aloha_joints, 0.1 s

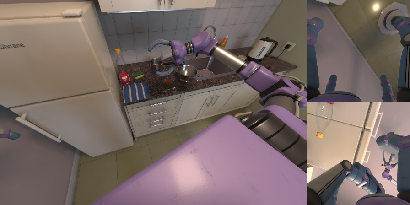R joints 10 78 105 -64 67 42, 590 -336 322, 45 82 -36, -70 57 43, 0, tips 0 34 117, 67 0 179, 0 -5 144, -67 0 179. L joints -1 137 118 -70 81 -93, 444 406 289, 0 0 -100, 0 -100 0, 195, tips 0 110 179, 110 0 179, 0 -110 179, -110 0 179. Camera 88 -39 617, 57 -33 -75, -50 -87 0
[-0.025, 2.395, 2.055, -1.222, 1.418, -1.629, 1.00, 0.000, 0.110, 0.179, 0.110, 0.000, 0.179, 0.000, -0.110, 0.179, -0.110, 0.000, 0.179, 0.180, 1.354, 1.829, -1.122, 1.173, 0.735, 0.00, 0.000, 0.034, 0.117, 0.067, 0.000, 0.179, 0.000, -0.005, 0.144, -0.067, 0.000, 0.179]

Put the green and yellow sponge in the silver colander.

[-0.025, 2.395, 2.055, -1.223, 1.418, -1.629, 1.00, 0.000, 0.110, 0.179, 0.110, 0.000, 0.179, 0.000, -0.110, 0.179, -0.110, 0.000, 0.179, 0.157, 1.264, 1.791, -0.983, 0.996, 0.544, 0.00, 0.000, 0.034, 0.121, 0.067, 0.000, 0.179, 0.000, -0.012, 0.134, -0.067, 0.000, 0.179]
